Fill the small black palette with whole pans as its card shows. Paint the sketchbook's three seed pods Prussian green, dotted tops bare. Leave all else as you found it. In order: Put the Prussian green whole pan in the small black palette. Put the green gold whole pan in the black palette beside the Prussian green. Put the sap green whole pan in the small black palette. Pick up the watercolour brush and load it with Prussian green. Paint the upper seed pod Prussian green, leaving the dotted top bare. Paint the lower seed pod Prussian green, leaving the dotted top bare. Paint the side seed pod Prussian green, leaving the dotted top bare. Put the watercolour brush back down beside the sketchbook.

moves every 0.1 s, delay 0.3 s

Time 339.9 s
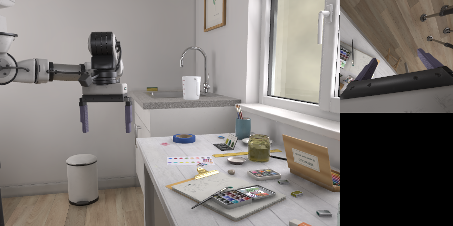C508 R455538460501600498401502514110e440501548

hold
B503498500
B511493500
B523487500
B534480501
B544475501
B550471501
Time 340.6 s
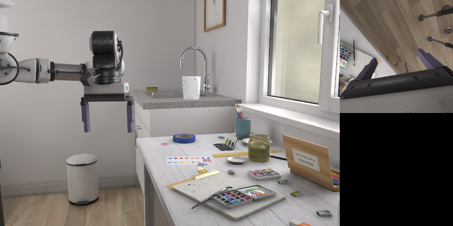C508 R458537458502600498401502514110e441501547

B555468501
B556467501
B556468501
B552470500
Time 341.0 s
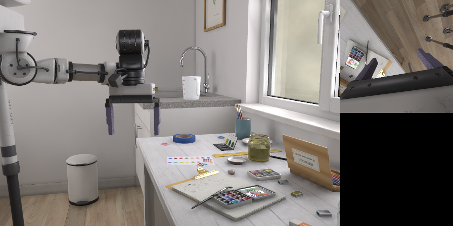C508 R481538448502600498401502514110e465501536

B546473500
B537478501
B528484501
B517490500
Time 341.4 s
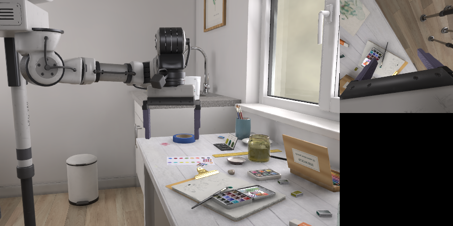C508 R504538437501600498401502514110e488501525

hold
hold
hold
hold
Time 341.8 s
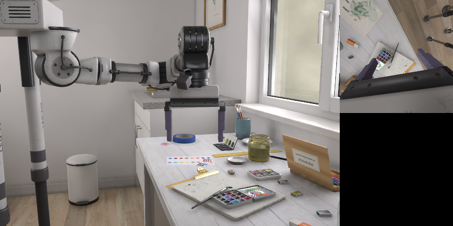C508 R513538433501600498401501514110e497501521

hold
hold
hold
R505503500499497499460e499497502
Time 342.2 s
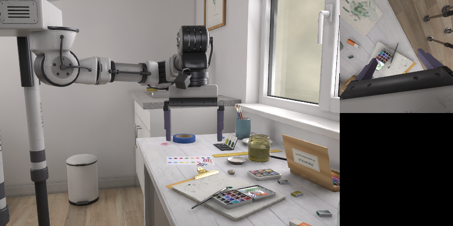C508 R512538433501600498401502514110e496501521

R512506499497493498460e497494506
R519509499495488496460e495493509
R524511499494484495460e495498508
R527513499494483495460e496506506
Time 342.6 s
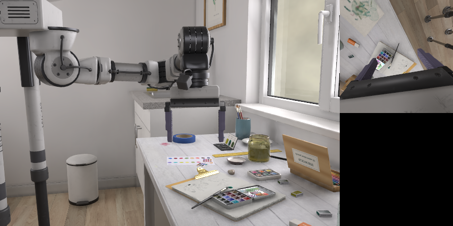C508 R515539433503600496400503509100e496500522

R529513498494483495462e497511504
R528513498494483494500
R528513499493483494500
R527513499493483494500
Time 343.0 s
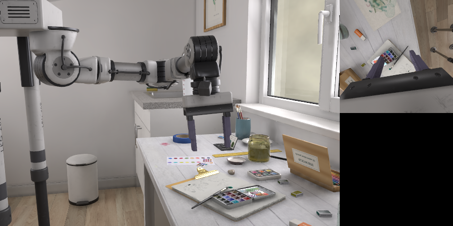C508 R526544432511599489402510485059e494501524

R528513499494483495500
R528513499494483495500
R528512499493483494500
R527512499493483494500
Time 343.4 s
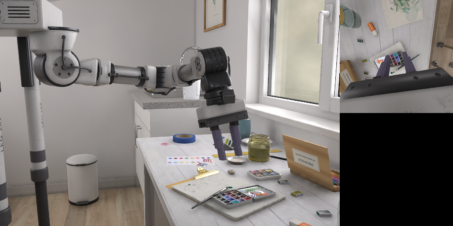C508 R537549431522596484410514460033e493506525

R527513500494483494500
R528513500494483494500
R528512500494483494500
R527512500494483494500
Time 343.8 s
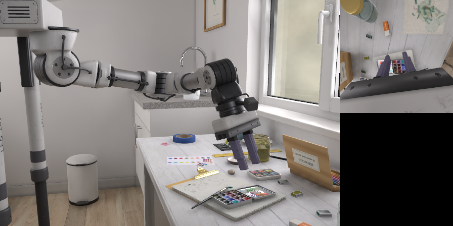C508 R548554431532593482422515440033e493510524

R527512499493483495500
R528512500493483495500
R528512500494483494500
R527513501494483494500
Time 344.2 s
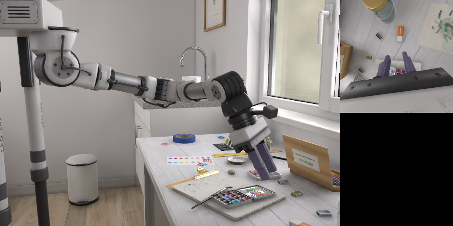C508 R561560431545588484443514419033e493517521

R527512501494483494500
R527512501493483494500
R527512500494483494500
R525512500494484495500
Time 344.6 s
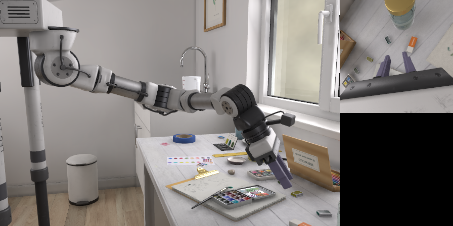C508 R572565431555583488466509406033e494523516

R521511501495487496500
R516510501496490497500
R511507501498494497500
R506504500499497498500
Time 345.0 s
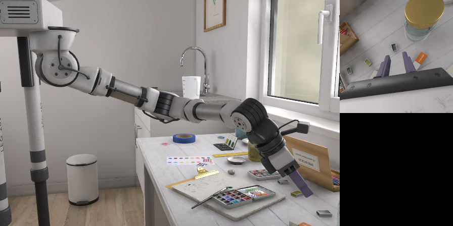C508 R582570431562578494486503401033e495527510

hold
hold
hold
hold
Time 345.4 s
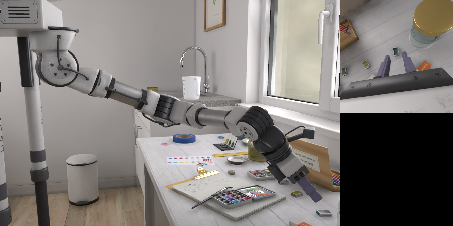C508 R586572431564576496494500400033e495529507

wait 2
R506507500
R512514500
R515519501
R515519501
R513515501
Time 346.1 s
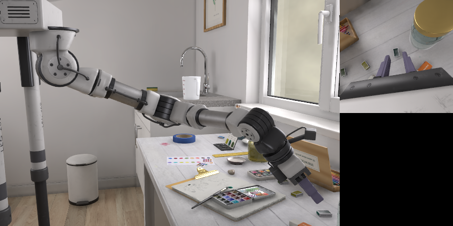C508 R588574431564576496494500400033e496529506

R510511499
R505506500
hold
R500500500
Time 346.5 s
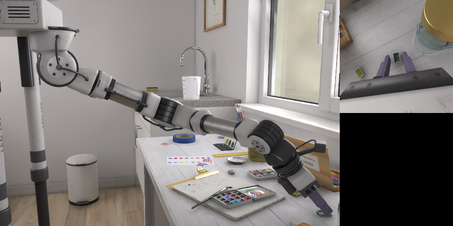C508 R593581431564577496494500400033e496531502

hold
R500500500500500500481
hold
hold
hold
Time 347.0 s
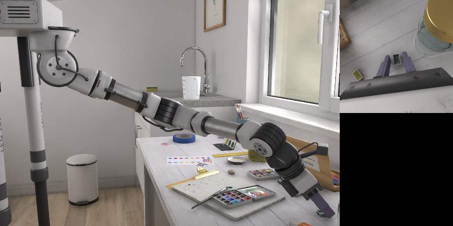C508 R594582431564576496494500400033e496531501

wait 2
R500500499500500500494
hold
R500500500
hold
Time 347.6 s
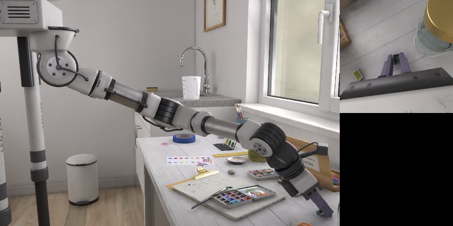C508 R594582431564576496494500400018e496531501

hold
R499489504
R498477509
R496466520500499500500
R494460530
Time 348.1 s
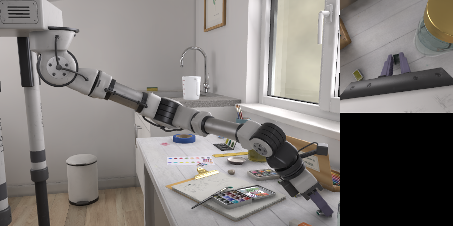C508 R594582431564577496494500400018e497531501

R492460537500499501500
R492462541500498501500
R490470546
R489477551500498500500
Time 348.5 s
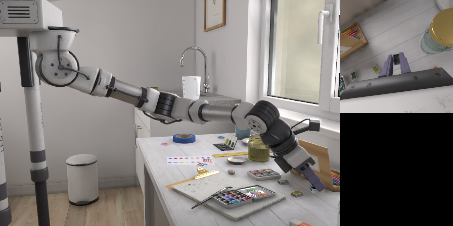C508 R592567441565576497495500400018e495527509

R489487554500497500500
R489494555500497500500
R488499555500497500500
R488500556500497500500
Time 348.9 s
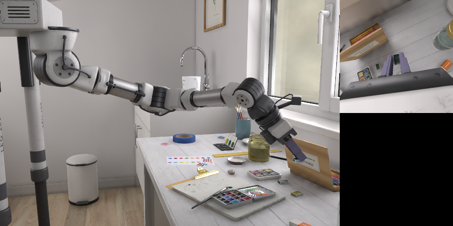C508 R588556461564576499498500400018e489523524

R488500556
R488500556500498501500
R488500556500497501500
R488500556500497500500
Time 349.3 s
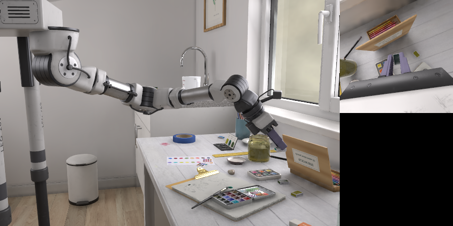C508 R583555487565576501502500400018e474524541

R488500556500497500500
R488500556500497500500
R488500556500497500500
R488500556500497500500
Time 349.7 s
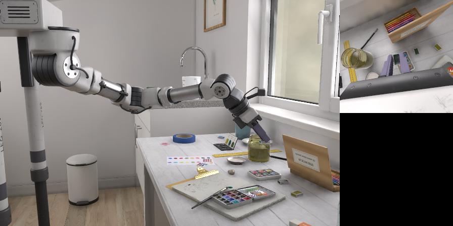C508 R579555508564577504506500400018e464525548

R488500556500497500500
R488500556501497500500
R488500556501497500500
R488500556500497500500
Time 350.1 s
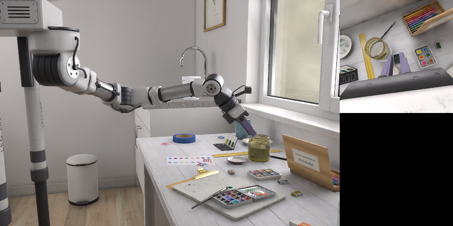C508 R574555532564577506510500401018e452525554

R487501557500497500500
R488503556500497500500
R488510554
R489517552500498500500
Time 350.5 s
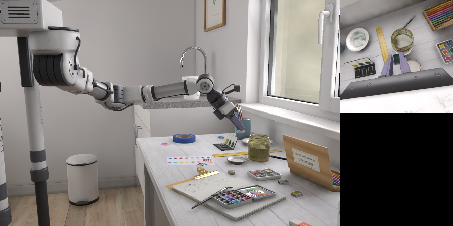C508 R569555556564577509514500401018e443524558

R489526549500498500500
R490532544500498500500
R492535536
R494533528500499500500
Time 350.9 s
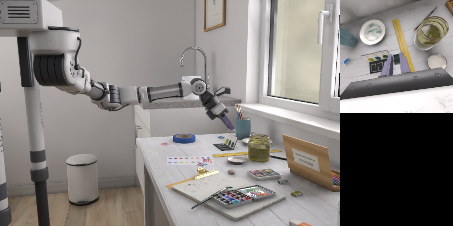C508 R564562581563577511518500402018e438525559

R496525520
R497517514501499500500
R498508507
R499503502
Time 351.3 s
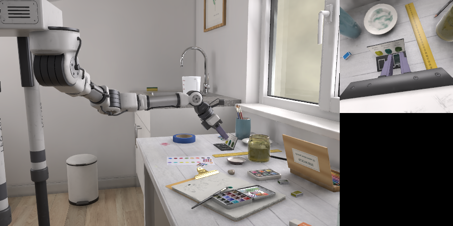C508 R561574593563577512519499402018e438528558

hold
hold
hold
hold
hold
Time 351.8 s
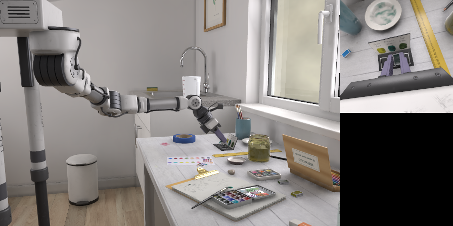C508 R561577596563577513519500402018e439529557

R499502505
R498505509500501500500
R498506507
R499505502
R499504500
R500504500
R500504500
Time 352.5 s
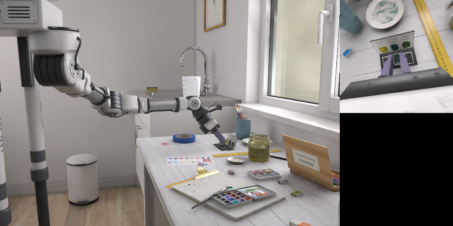C508 R560579598563577512519500402018e440530557

R500504499
R500503500
R500503500
R501502500
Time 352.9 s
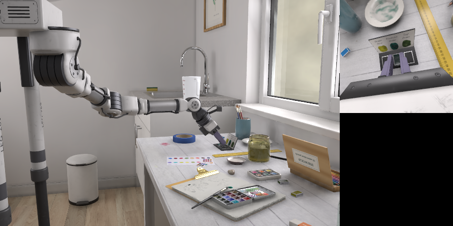C508 R560581598563577512519500402018e440530556

R501501501
hold
hold
hold
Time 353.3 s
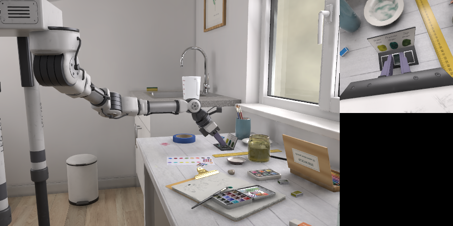C508 R560581598563577512519500402018e440531556

R501501501500500500510
R501501501500500500506
hold
R500501500
hold
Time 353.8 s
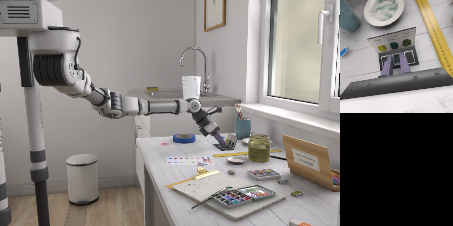C508 R560581598563577512518500402019e440531556

hold
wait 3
R500489500
R501479496
R504476479500499500500
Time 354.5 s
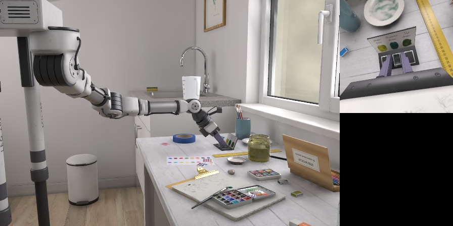C508 R560582598563577512519500402024e440531556

R507482461500498500500
R509490449500497500500
R510496446500497500500
R510499444499497500500
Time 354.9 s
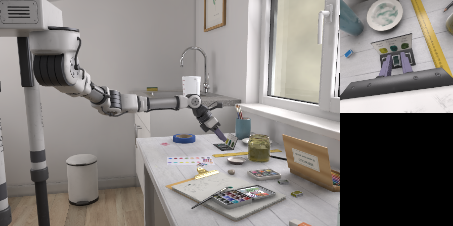C508 R561574593563577513519500402024e438529558

R510500444499496500500
R510500444500496500500
R510501444500497500500
R510500444500497500500
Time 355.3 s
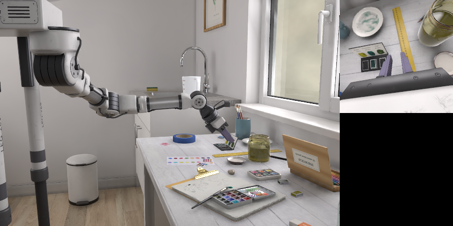C508 R565572573563576515523500403024e438531557

R510500444500496500500
R510500444500496500500
R510500444500497500500
R510501444500497500500
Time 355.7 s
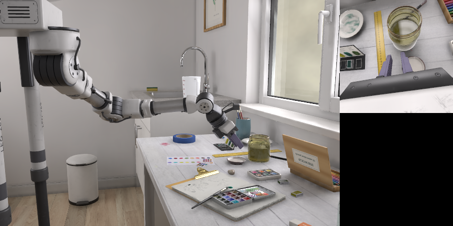C508 R568572549562576518529500404024e443535553

R510501444500497500500
R510500445500496500500
R510499445500496500500
R510500444500497500500e534497478
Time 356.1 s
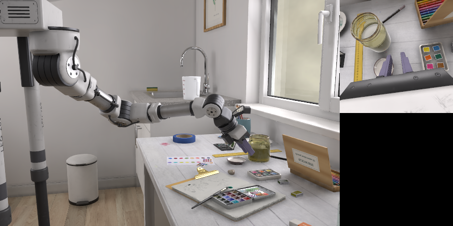C508 R572572525561576522534500406024e453538547

R510500445500497500500e538483482
R509500445500497500500e541472483
R509500445500496500500e542470478
R510500445500496500500e540476471
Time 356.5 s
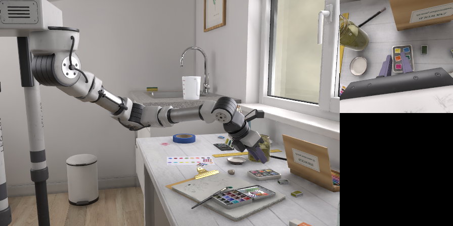C508 R576572502559577525539500408024e467539538

R510500446500497500500e537480466
R509500450500497500500e532482466
R507500456500497500500e526487467
R505500467e517496473
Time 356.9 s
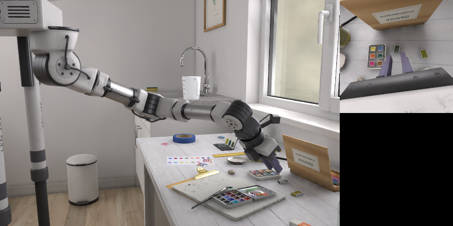C508 R580572475558576528544500410024e488526524

R504499479
R502499490
R501500497
R500500500500500500500
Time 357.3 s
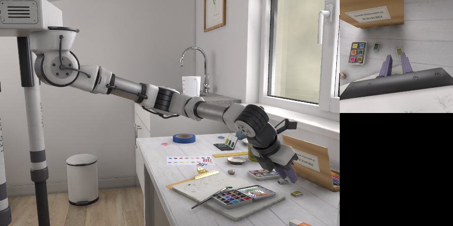C508 R583572459557576530547500412024e495523513

hold
R500500500
hold
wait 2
R504507504500500500509
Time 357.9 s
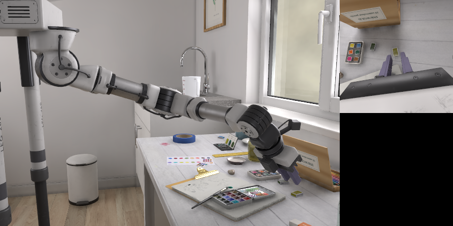C508 R583572457557576530547500412024e496523512

R509515508500499500500
R512520510
R512520509e501501497
R510517508e503495498
R508511506e503493499
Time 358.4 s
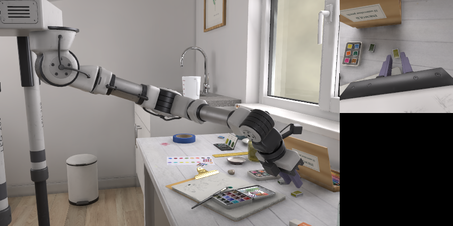C508 R586577460556577531548500412030e496525511

R504506504
hold
hold
hold
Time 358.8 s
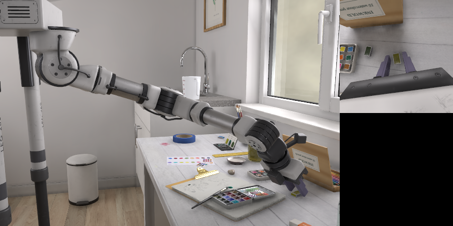C508 R590583462557576531548500412033e497523510

R500500500500500500481
hold
hold
hold
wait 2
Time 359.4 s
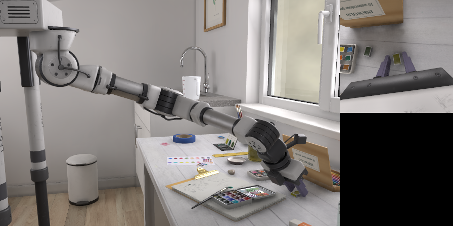C508 R590583462557576531548500412029e496523510

hold
R500500500500500500494
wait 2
R500489503
R498478508
R496467519
R494461528500501500500
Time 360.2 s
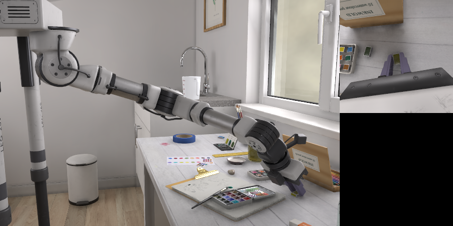C508 R590583462557577531548500412018e496523510

R492459536500502501500
R491462539500502501500
R490469543500502500500
R490476547500503500500
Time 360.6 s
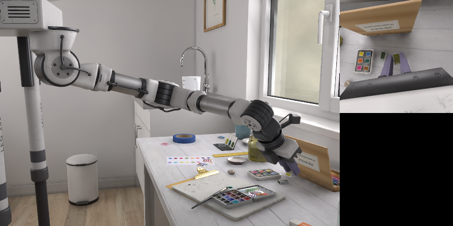C508 R588568471557576530547500412018e494518519

R489485551500503500500
R488492552500503500500
R487498553500503500500
R488499554500504500500
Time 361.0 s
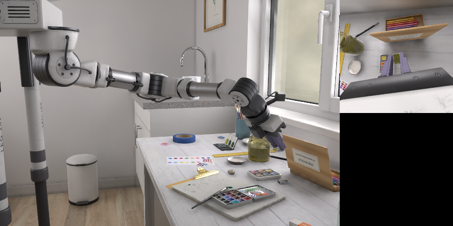C508 R584556490558576528543500410018e485511534

R488500554500504500500e465496526
R488501553500504501500
R488500553500504500500
R488500554499503500500
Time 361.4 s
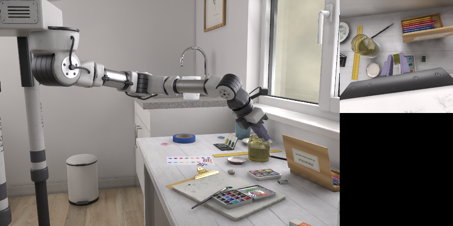C508 R578555516560576525538500407018e467510550

R487500554499503500500
R487500553500504500500
R488500553500504500500
R488500553500504500500
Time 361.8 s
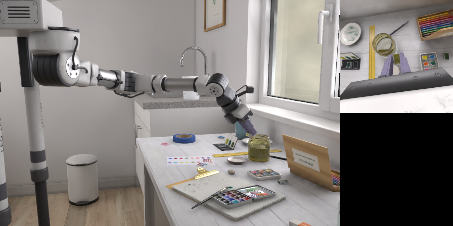C508 R574555538561577521533500406018e453509558

R488500554500503500500
R487500554500503500500
R487502553500504500500
R488504553500504500500
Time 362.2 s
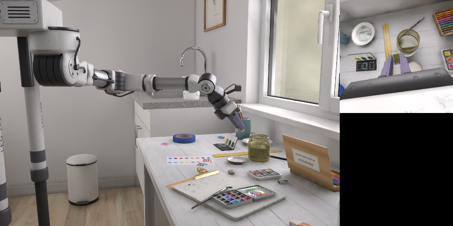C508 R569555558562577518528500404018e445509561

R488511551500503500500
R489518549500503500500
R490527545501503500500
R490533541501502500500
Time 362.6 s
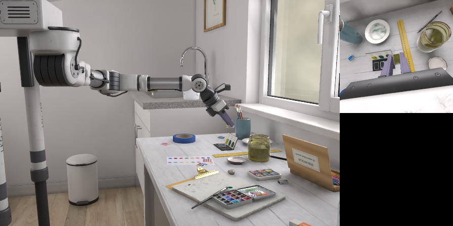C508 R564556581562577514523500403018e438509563

R492535534500502500500
R494532527
R496525518
R497516512501500500500
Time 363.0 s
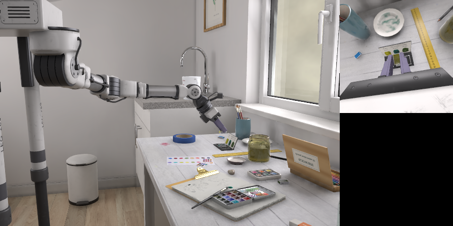C508 R560568599563577512520500402018e438514562

R498508506
hold
hold
hold
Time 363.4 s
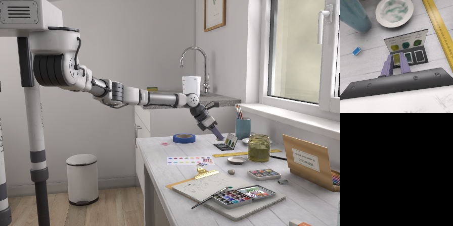C508 R559577607563577512518500402018e441520560

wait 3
R500504499
R500507498
R500508499500501500500
R500506500
R500505500
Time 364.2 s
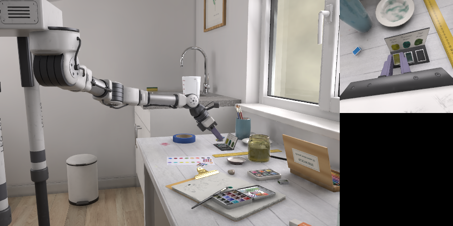C508 R559578607563577512519500402018e441520560

R500504499
R500504500
R500503500
R501502501
